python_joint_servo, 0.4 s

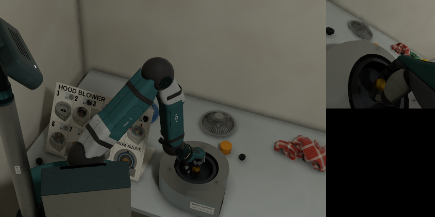R joints 67 40 134 -31 0, 242 -397 90, 0 -1 -100, 39 -92 0, 19, tips 15 24 124, 15 73 125, 7 43 74. Torso joints 727. Base. Camera -961 -39 1569, 72 -13 -68, -15 -99 4
arm.servo_j([1.177, 0.696, 2.337, -0.541, -0.004])
arm.gripper.move(0.019)
arm.move_thumb(0.015, 0.024, 0.124)
arm.move_index(0.015, 0.073, 0.125)
arm.move_middle(0.007, 0.043, 0.074)
torso.move(0.727)
base.move(0.000, 0.000, 0.000)

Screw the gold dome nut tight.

arm.servo_j([1.230, 0.693, 2.354, -0.549, -0.001])
arm.gripper.move(0.017)
arm.move_index(0.015, 0.068, 0.126)
